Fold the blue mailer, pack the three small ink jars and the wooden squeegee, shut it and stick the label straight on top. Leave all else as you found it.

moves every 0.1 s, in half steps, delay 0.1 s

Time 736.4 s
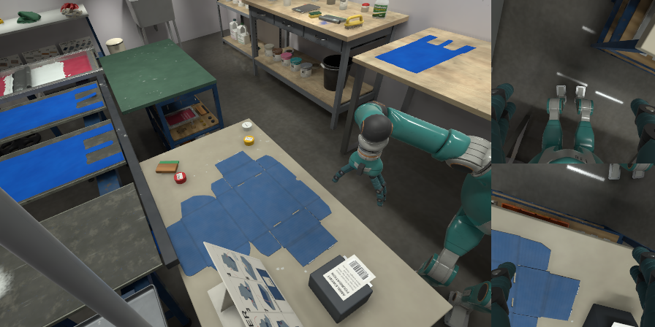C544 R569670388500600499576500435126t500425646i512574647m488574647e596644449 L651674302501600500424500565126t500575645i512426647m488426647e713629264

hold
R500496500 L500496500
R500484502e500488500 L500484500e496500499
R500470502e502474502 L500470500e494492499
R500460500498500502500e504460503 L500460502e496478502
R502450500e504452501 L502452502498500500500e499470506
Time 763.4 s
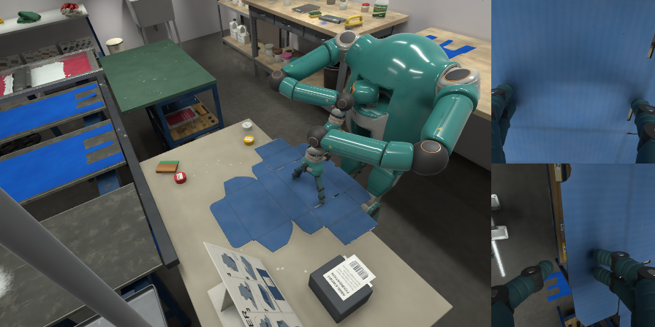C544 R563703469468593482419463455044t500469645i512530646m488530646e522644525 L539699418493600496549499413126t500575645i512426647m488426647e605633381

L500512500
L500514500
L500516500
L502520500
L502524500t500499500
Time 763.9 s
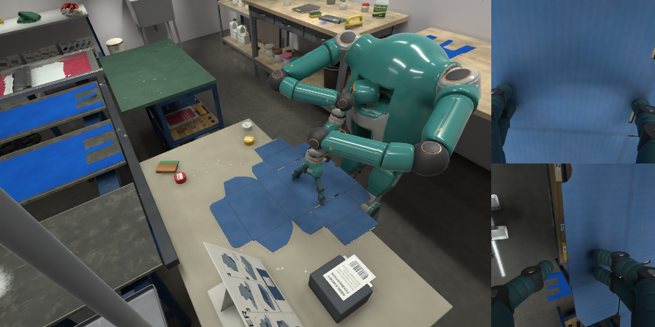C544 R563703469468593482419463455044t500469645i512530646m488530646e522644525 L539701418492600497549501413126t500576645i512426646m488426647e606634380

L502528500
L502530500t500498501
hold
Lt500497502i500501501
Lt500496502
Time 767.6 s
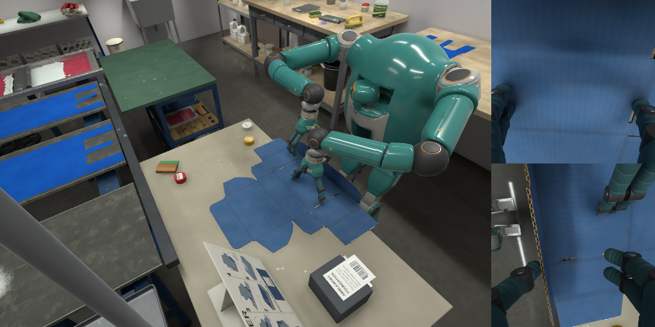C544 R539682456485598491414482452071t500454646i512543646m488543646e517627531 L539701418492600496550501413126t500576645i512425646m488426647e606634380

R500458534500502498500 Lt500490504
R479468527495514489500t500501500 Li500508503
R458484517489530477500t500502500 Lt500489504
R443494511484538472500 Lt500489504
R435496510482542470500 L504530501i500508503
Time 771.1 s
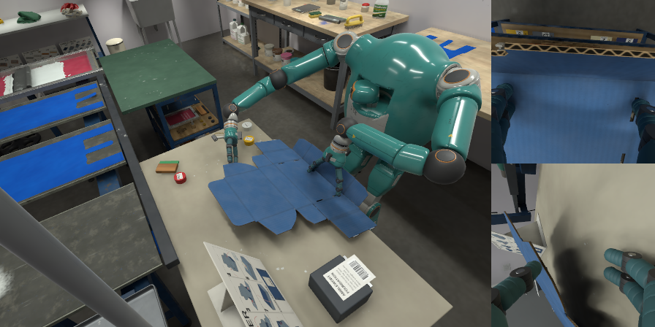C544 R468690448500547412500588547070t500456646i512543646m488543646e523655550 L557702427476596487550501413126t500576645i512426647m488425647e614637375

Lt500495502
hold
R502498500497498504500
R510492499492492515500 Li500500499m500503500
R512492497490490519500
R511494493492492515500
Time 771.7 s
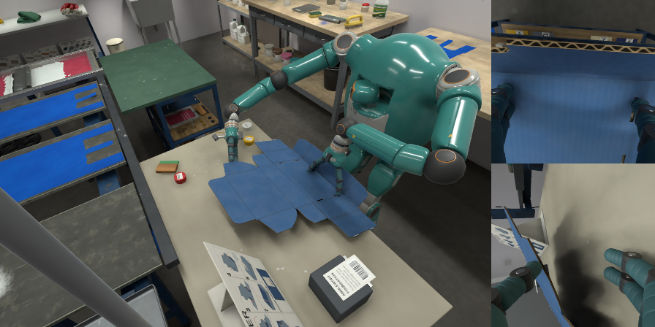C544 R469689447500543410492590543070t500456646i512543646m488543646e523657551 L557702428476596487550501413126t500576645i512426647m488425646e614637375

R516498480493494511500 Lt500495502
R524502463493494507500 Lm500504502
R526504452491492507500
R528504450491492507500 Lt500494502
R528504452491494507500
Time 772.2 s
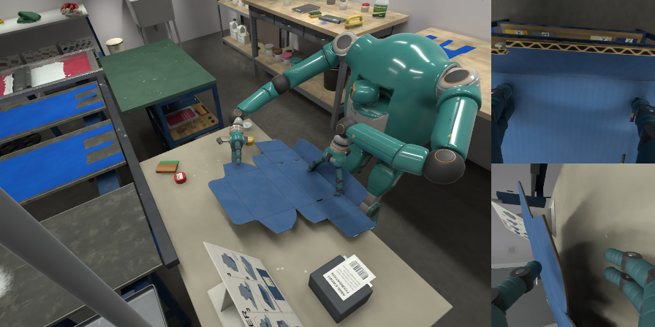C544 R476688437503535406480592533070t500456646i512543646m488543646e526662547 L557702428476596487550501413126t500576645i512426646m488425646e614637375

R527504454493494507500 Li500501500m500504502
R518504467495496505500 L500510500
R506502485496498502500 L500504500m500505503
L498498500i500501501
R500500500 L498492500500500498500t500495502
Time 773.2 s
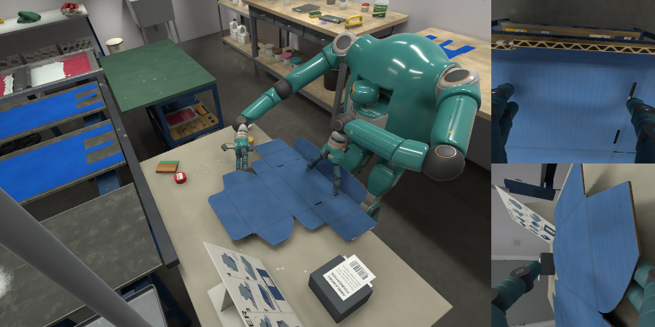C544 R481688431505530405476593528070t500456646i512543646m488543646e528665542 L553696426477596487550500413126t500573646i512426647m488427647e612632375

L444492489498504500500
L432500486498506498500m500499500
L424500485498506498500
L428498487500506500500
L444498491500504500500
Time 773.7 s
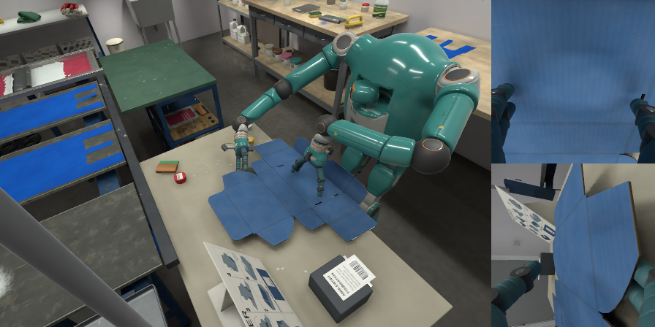C544 R481688431505530405476593528070t500456646i512543646m488543646e528665542 L537695422478596486546498411126t500575645i512426647m488426646e606631380

L463504493498502500500
L479516495
L489526495
Ri500499501 L493530495
L494528497
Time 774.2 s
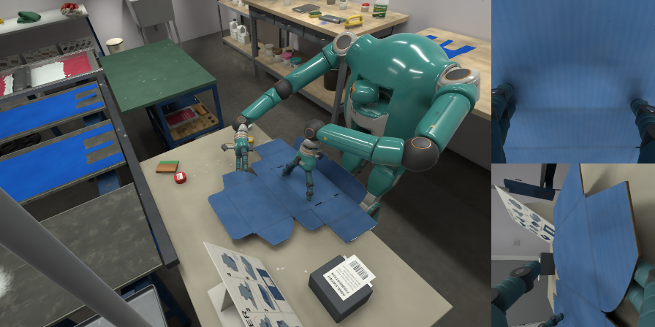C544 R481688431505530405476593528071t500456646i512544647m488544646e528665542 L529699420477596486544498410126t500575645i512426646m488426647e601633384

L498528498500500500500
Ri500498500m500498500 L500524500
L502522500
Rm500497500
Ri500498500 Li500504502
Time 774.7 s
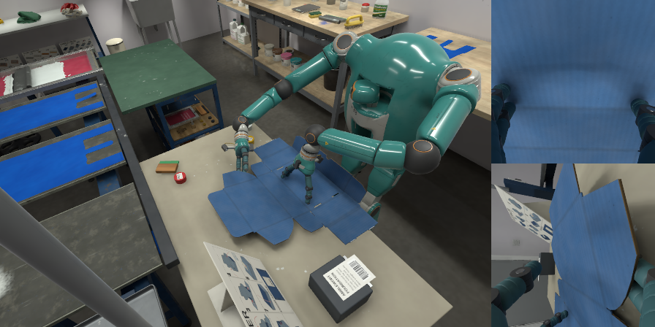C544 R481689431505530405475593528072t500456646i512544647m488545647e528665542 L528700420476596489544501410126t500575645i512423645m488426647e602635384

Ri500497499m500496500
R503494496497496504500 Lt500500501i500505502
R513484490490488513500
R523480491482482520500m500496500 Li500505502
R530482496480478521500 Li500505502
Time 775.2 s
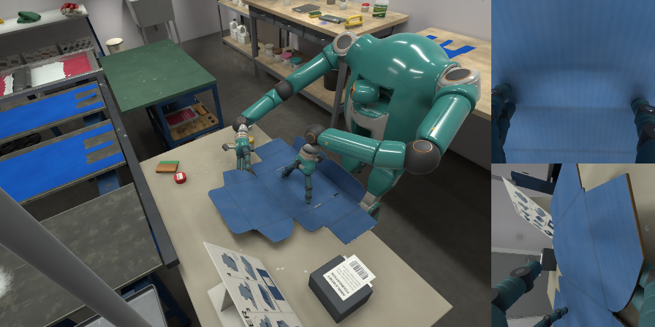C544 R484686430510524403465592519071t500456646i512543646m488544647e529667541 L528700420475596490544501410126t500576646i512424646m488426647e602635383

R534486502480478521500 Li500506502
R535490506480480521500
R540498511483480522500m500495500 Li500506503
R542506517485480524500i500497501e511516511 Lt500499500
R543510521485478526500e510516513 Li500507503
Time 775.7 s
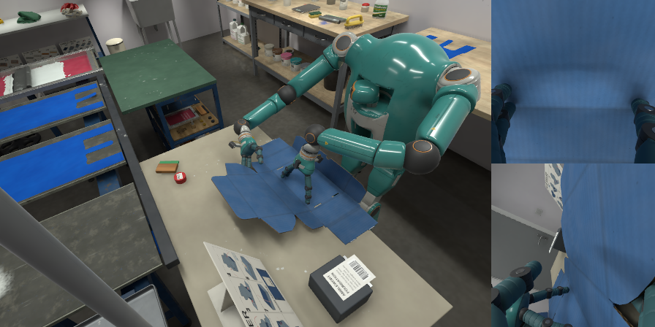C544 R494684432525511404445583495071t500456646i512544646m488543647e533672541 L528700420476596489544501410126t500575646i512424646m488426647e602635384

R543510523485478526500e511518511 Li500507503
R539512521487480528500e509514509 Lt500499500i500508503
R534512516491482527500i500494500
R532514514493482527500 Li500510504
R530514512494482529500i500491500 Lt500498501i500511504
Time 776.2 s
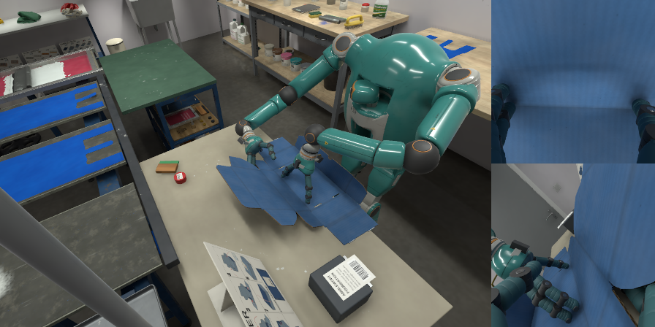C544 R503685438540509409426563474073t500456646i512548647m488544647e534674543 L528700421476596490543501410126t500576645i512423645m488426647e602635384

R530516512494484529500i500489500m500494500 Lt500497501i500512505
R528516511494486529500i500488500
R528518511496486529500i500487499 L500518496i500513505
R528518511496488529500i500486499 Li500514505
R525518509496488529500i500485499m500496499 Li500515505
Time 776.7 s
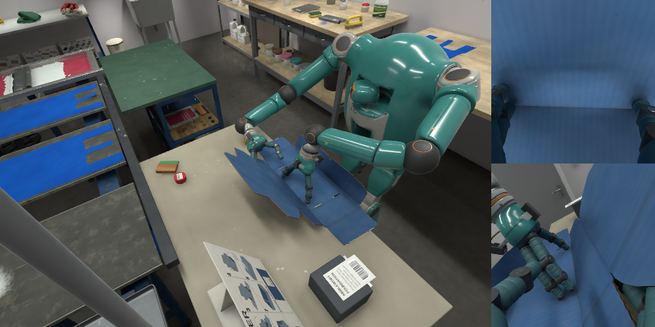C544 R508687441547518413415537462072t500456646i512548647m488542647e533673544 L529700421476596490543501410126t500576645i512422645m488426647e602635384

R525520509496488529500i500484499 Lt500496502
R523520507496488529500i500483499m500498500 Li500516505
R521520505496488531500i500482499m500499500
R519520504496488531500i500482499m500501500 Li500517506
R516518502496488531500i500482499 Lt500495502
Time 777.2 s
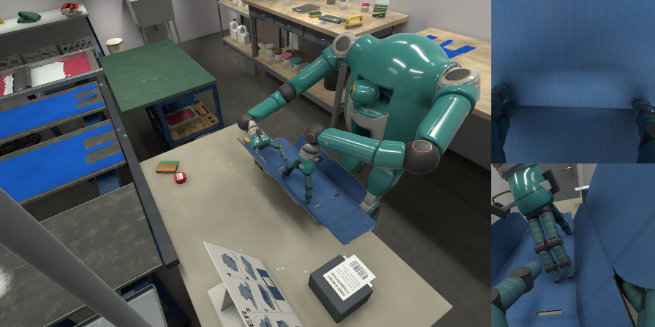C544 R512690444548530417413504451070t500456646i512545646m488540646e534674548 L528700421476596490543501410126t500576645i512423645m488426647e602635384

R516518502496488531500i500483499m500502500 Li500518506
R514516502496488531500e498496512
R512514502498486532500m500502500 Lt500495502i500519506
R510512503500484532500i500488499 Lt500494502
R506512503498486532500 Li500520506
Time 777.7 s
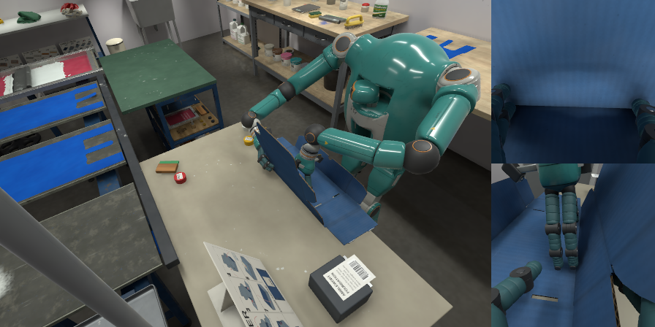C544 R515692445546540421421478443067t500456646i512537646m488542646e533673551 L528700421476596490543501410126t500576645i512423646m488426647e602635384

R504516503496486531500i500493500 Li500521506
R504518501497488523500i500495500 Lt500495502
Ri500496500 Li500521506
R502508500500498502500i500497500 Li500521506
Ri500497500 Li500522507
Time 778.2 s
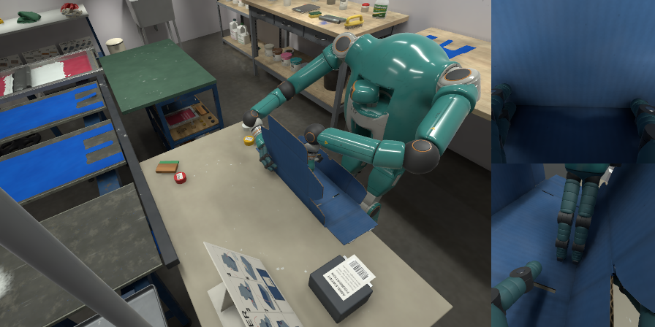C544 R516694446544546423432461438067t500456646i512538646m488542646e533672551 L528700421476596490543501410126t500575645i512424646m488426647e602635384

Ri500498500
R500508498i500498500
R500514498i500499500 Lt500496502i500523507
R500518498i500499500
R500520500i500499500
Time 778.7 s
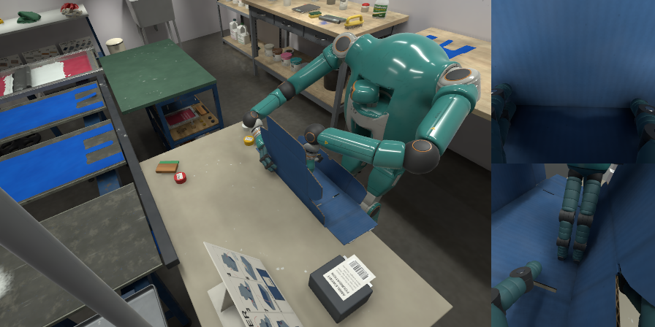C544 R516696445545546423433461437069t500456646i512541647m488542646e533673551 L528700421476596490543501410126t500575646i512425646m488426647e602635384

R500520500i500499500 Li500524507
R498522500
R498526500 Li500524506
R498528498
R498530498 Lt500497501
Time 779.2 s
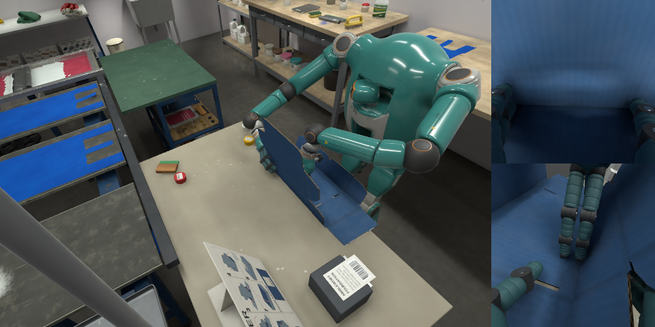C544 R516697446546545423432462437069t500457645i512544646m488542646e534673550 L528700421475596490543501410126t500574646i512425647m488426647e602635384

R498532498m500501501
R496532499503502506500t500497501
Rm500501501 Lt500497501
Rt500496501i500494500 Li500524506
hold
Rt500495501
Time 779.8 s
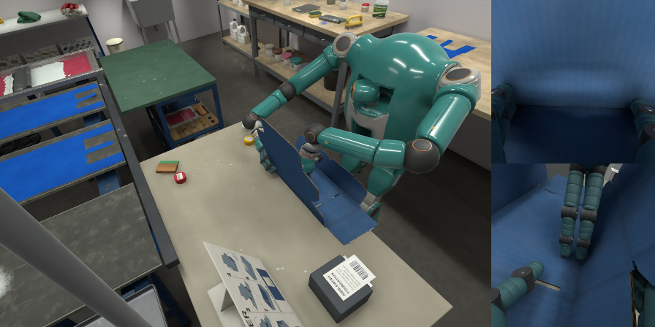C544 R516697446547545424432463437069t500458645i512545646m488544647e533673550 L528700421475596490543502410126t500575646i512426647m488426647e602635384

Rt500505500m500497499 Lt500497501
Rt500516498i500487499m500488498
Rt500526495i500479498m500481497
Rt500525495m500483498 Lt500498501
Rt500515497i500480497m500488498
R502516500t500484504i500497500m500507502
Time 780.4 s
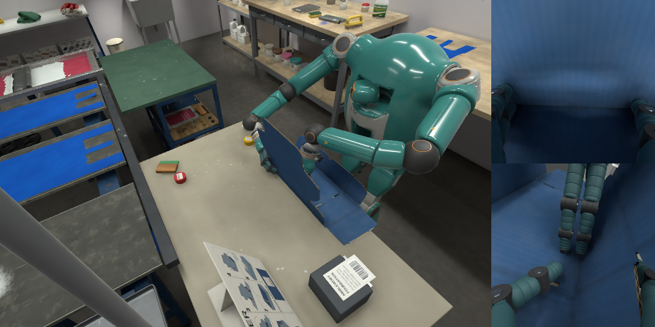C544 R515699445545547424432462437030t500484640i512536646m488525644e534674550 L528700421475596490543502410126t500575646i512426647m488426647e602635384

R504518501t500476505i500504501m500515502
R498500498 L498502498500500500500
Rt500478503i500503500m500509500
Rt500479502i500501500m500505500
Rt500480501 Lt500499500i500510502
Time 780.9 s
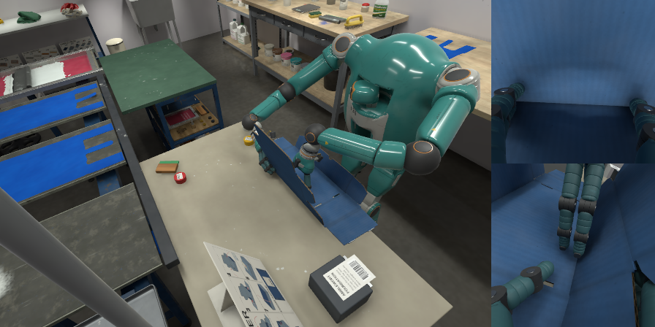C544 R514698445545546423432461438055t500468644i512541647m488540646e533673550 L528699422474596492542504409125t500574646i512437650m488426647e603635383

Rt500480501m500502500 Lt500501500i500507502
Rt500480501 Lt500502499i500505501
R504516503t500480501i500499499 Li500503501
R511524505500498500500t500480501 Li500501500
R517528506m500499501 L502508498i500499500
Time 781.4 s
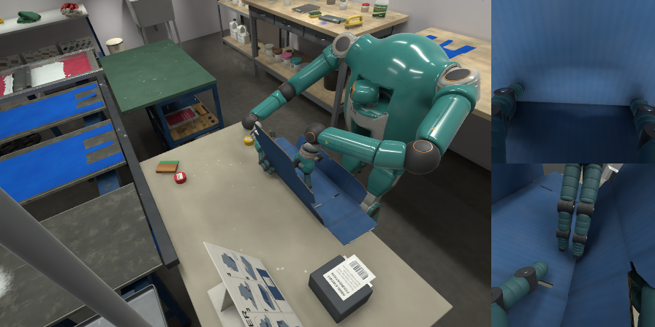C544 R514697445545545423432461438061t500463645i512541647m488542646e533673550 L528699422475596492542503409126t500575646i512436650m488426647e603635383

R515530506t500479501i500498500 Li500498500
R513530504502500502500t500478501i500497500 Li500496499
Rt500477501i500496500m500499500 Li500495499
Rt500476500m500498500 Li500493498
R510530503t500475500i500495500m500498499 Li500493498
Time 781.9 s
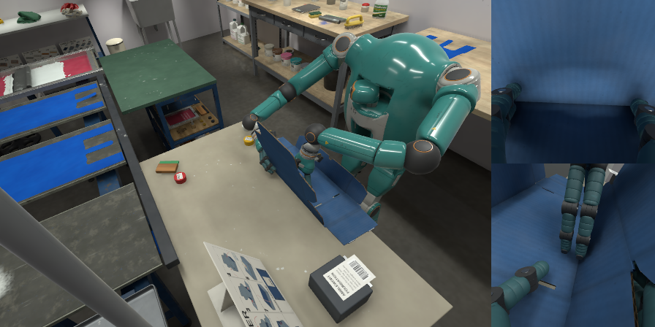C544 R515698445545544422432461438060t500464645i512542646m488540647e534674550 L528700421475596491543503410126t500575646i512431649m488426647e603635383

R510532503t500474500i500494500 L500508502i500494497
L500510502i500495498
Rt500473500i500494500 L500516502i500496498
R510534503t500473499i500493500 L502520500
L502522500i500498499
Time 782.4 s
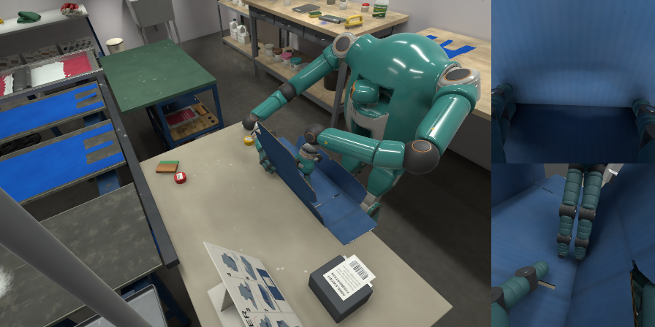C544 R515697445545544422432461438059t500464645i512542647m488539646e534674550 L528700421475596490543502410126t500576645i512425646m488426647e602635384

Rt500472499m500501500 L502526500
Ri500493499 Lt500498501i500499500
Rt500472499i500492499
Lt500497502i500501501
Rt500471499i500492499 Lt500496502
Li500502501
R510530503t500467498i500495500m500504501 L504526498t500495502
R513518504t500466497i500496499m500505500 L504528498i500503501
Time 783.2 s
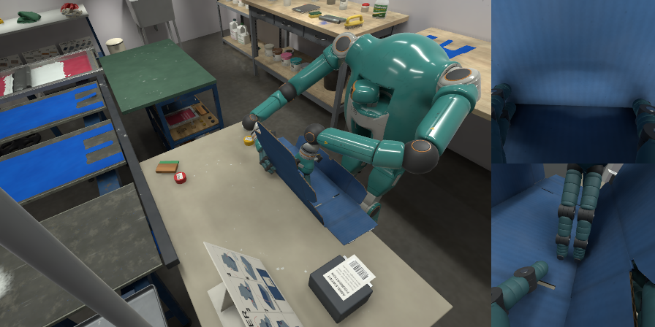C544 R515697445545543422432461438060t500463645i512541647m488539646e534674550 L528700422475596490543502410126t500577645i512424646m488426647e602635384

R513510508506500503500t500466497m500505501
R514506516509504505500t500481500i500494500m500497500 L504526498t500494502i500504501
R515506522511504505500t500505501i500489499m500488499
R510510519507502505500t500523498i500481497m500479497 Li500505502m500501500
Rt500529496i500475496m500479496 Lt500493502i500506503
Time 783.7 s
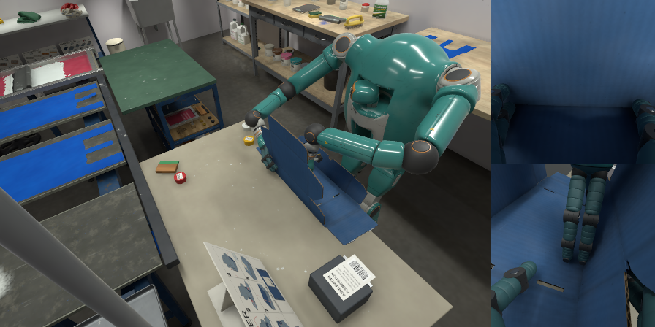C544 R518696447543548424431464438074t500451646i512544647m488540647e534674554 L528701422475596490542501409126t500577645i512423645m488425646e602635384

Rt500495500i500498500m500508501 Li500507503
Rt500487501i500504500m500515501 Li500508503
Ri500507500m500518501 L500528496i500509504
Rt500495500m500509500 Lt500492504i500510504
R498512500m500502500 Li500511504
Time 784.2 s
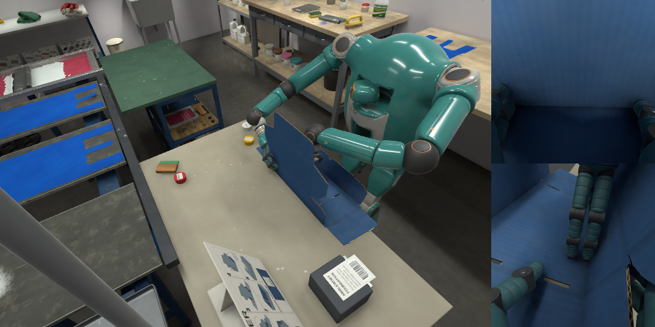C544 R518697449542549424431463438071t500457645i512547647m488544647e534674556 L528701422475596490541501409126t500577644i512422645m488426646e602635384

R498518500i500496500m500498500 Lt500491504i500511504
R498524500t500498501i500494500 L501530496i500512505m500501501
R498530500t500497501m500498500 Lt500490504
R498532500i500492500m500498500 L501532496i500513505
R498534498t500496501 Lt500489504
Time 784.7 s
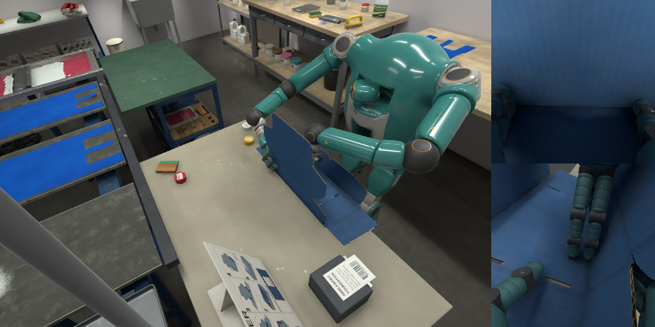C544 R518697449543548424431464438071t500458645i512548647m488544647e534674555 L528700422474596490541502409126t500577645i512423645m488426647e602635384

Rt500495500i500490499 Li500514505
Rt500494500i500489499m500499499 Li500515505m500501500
Ri500488499 Lt500488504
Rt500493501i500488499 Li500516505
Ri500487500 L501530496t500487504
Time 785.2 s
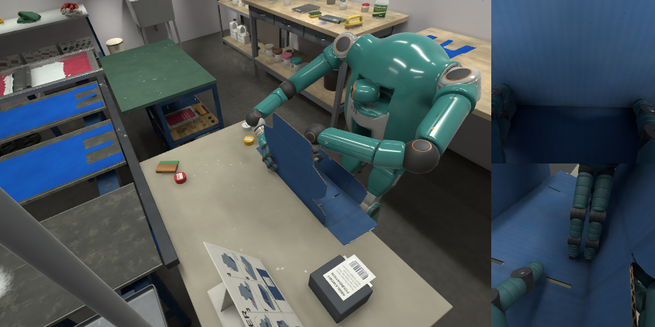C544 R518697449544548424431465437069t500458645i512547646m488542646e534674555 L528701422474596490541502409126t500577645i512423646m488426647e602635384

Rt500492502 Li500517505
R498532500i500487500 Lt500486505
Ri500487500m500501501 L501528496t500485505i500518506
Rt500492501i500487499 Li500519506
Rt500491501i500487499 Lt500484505
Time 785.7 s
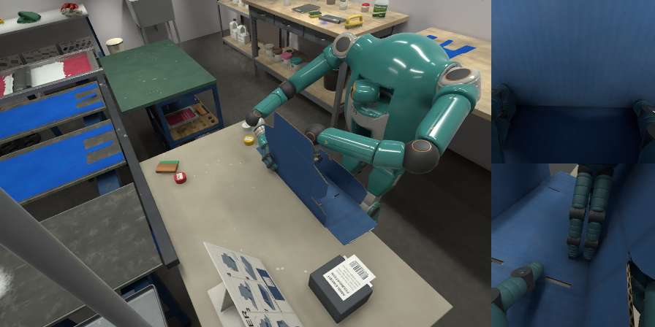C544 R518697449544548424431465437069t500458646i512545647m488543646e534674555 L528701422474596490541502409126t500577644i512423645m488426647e602636384

Ri500486499 Lt500484506i500520507
L501518496i500521507
R500534500t500491501 L506496497t500483506
L510478499502498498500i500521506
L514472498502502498500
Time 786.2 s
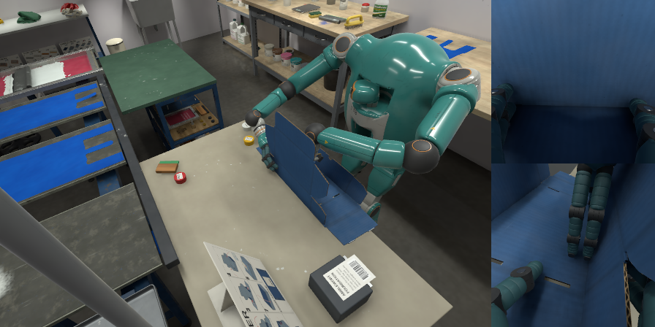C544 R518697448544548424431465437069t500457646i512543647m488543647e534674555 L529700422475596490542502409124t500569648i512430648m488426647e602635384

R502532502t500491500 L524464495501508494500t500508498i500495499m500499500
R502532502 L543456489500516486500t500513496i500485496
L562444482501522480500t500512496i500484496
Ri500491499 L580432478503530475500t500507497i500490496
R502534502 L588432475505536473500i500495498
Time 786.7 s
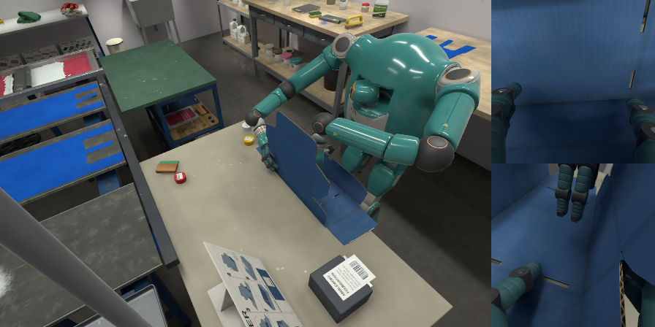C544 R518697448544548424431465437069t500455646i512541647m488543647e534674555 L539687420483598493532499405126t500572647i512431649m488425647e607627378

L580448478505542477500
R502536504i500492499 L570468481504548483500
Ri500493499 L564484480505554489500
L562492480505558491500
Ri500493499 L562494480505558493500e554486477
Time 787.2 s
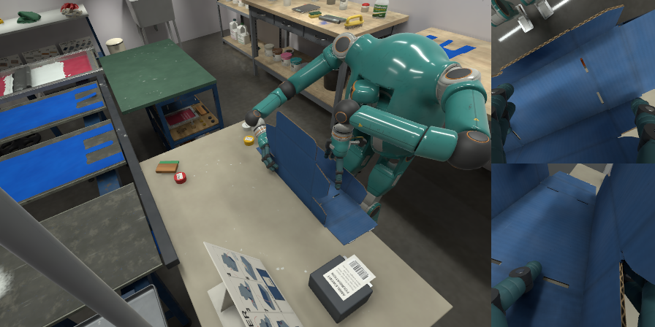C544 R518697448544548424431465437069t500456646i512541647m488543647e534674555 L561674415498600500489500401126t500575645i512426647m488425647e621619370

R502534502t500492500i500493499 L562494482507558493500
Ri500494499 L562494482507558493500
Rt500492500 L562492480505560493500
Ri500494499 L562492480505560493500
Rt500493500 L562498484505558491500
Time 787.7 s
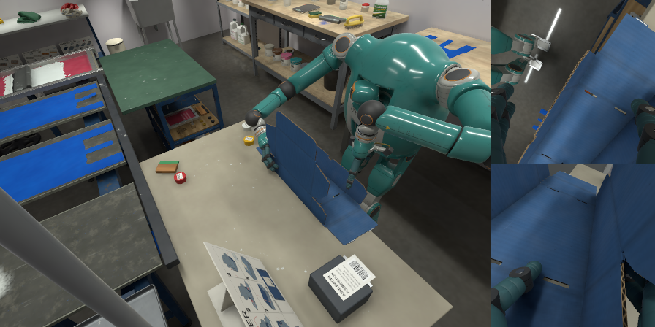C544 R518697448544548424431465437069t500456645i512542646m488543647e534674555 L581671409506600505433508426126t500575645i512426647m488425647e640616364

L565506486505558489500
Ri500494500 L569516489507558489500
L574526493506558487500
Rt500493501i500494500 L572530495504556485500
Ri500494500 L562526494502548488500e530496498
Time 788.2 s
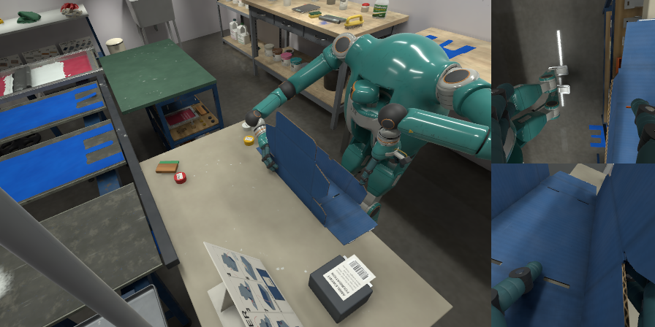C544 R518697448544548424431465437069t500456645i512542646m488543647e534674555 L599674407517599505407517468126t500575645i512426647m488425647e650615363

L546520496503536492500
Ri500494500 L522512497503518494500
L504504498
L498502498500500500500
Rt500493501
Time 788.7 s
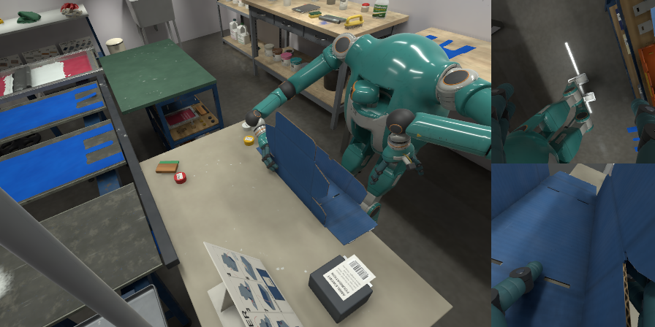C544 R518697448544548424430465437069t500457645i512543646m488543647e534674555 L610678406524597501403524495126t500575645i512426647m488425647e656615362

hold
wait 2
Rt500493501 L496502499
L496502497
hold
L498502498
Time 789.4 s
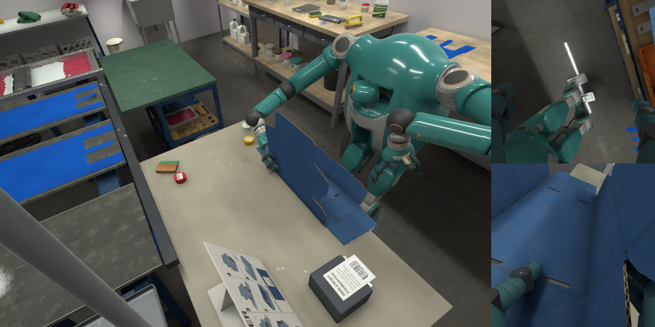C544 R518697448544548424430465437069t500457645i512543647m488543647e534674555 L609678406524597501403524495126t500575645i512426647m488425647e656615362

hold
L498504498
Rt500493501 L493524495
L485548492500502500500
L474550487
L461536481500500502500
